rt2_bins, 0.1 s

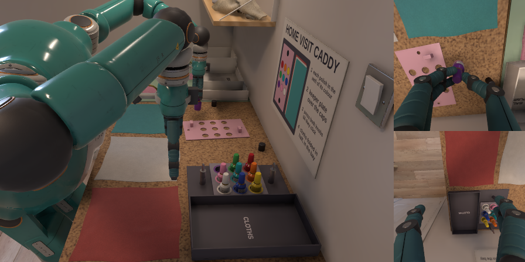R 353 -263 1051, 0 0 -100, 0 100 0, 126, tips 0 -75 146, 12 74 147, -12 74 147. L 454 369 881, 0 0 -100, 17 99 0, 7, tips 0 11 145, 12 -12 146, -12 -14 147. Base. Camera 354 -786 1411, 7 85 -52, 100 -7 3

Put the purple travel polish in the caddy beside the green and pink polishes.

0 128 128 128 128 128 128 0 128 128 128 128 128 128 128 128 128 128 112 129 127 128 122 255 128 128 128 128 128 128 128 128 128 128 128 128
